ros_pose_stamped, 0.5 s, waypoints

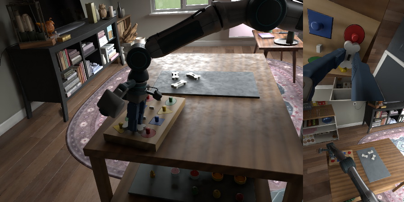R 780 281 58, 16 12 -98, 11 98 14, 22. Base. Camera 484 920 529, 29 -83 -47, -96 -28 -8
pose: {position: {x: 0.7798, y: 0.2809, z: 0.0577}, orientation: {x: 0.060, y: 0.993, z: 0.065, w: 0.074}}
gripper: {position: 0.0222}
base: {forward: 0.0000, left: 0.0000, turn_left: 0.000}

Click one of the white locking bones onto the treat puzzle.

pose: {position: {x: 0.7789, y: 0.2794, z: 0.0464}, orientation: {x: 0.061, y: 0.993, z: 0.063, w: 0.074}}
gripper: {position: 0.0001}
base: {forward: 0.0005, left: 0.0007, turn_left: 0.000}
